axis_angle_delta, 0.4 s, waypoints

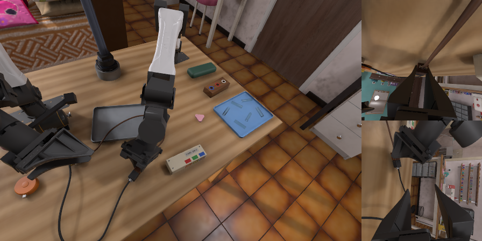R 402 -223 147, 81 42 -40, 33 23 92, 54. L 455 -121 23, 24 -62 -75, 92 38 -3, 21. Camera 649 -205 559, -39 45 -80, 62 77 13

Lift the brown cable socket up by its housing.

left position: -0.2 -1.3 5.5; rotation: -0.68 0.70 0.21 9.2; gripper: 1.1
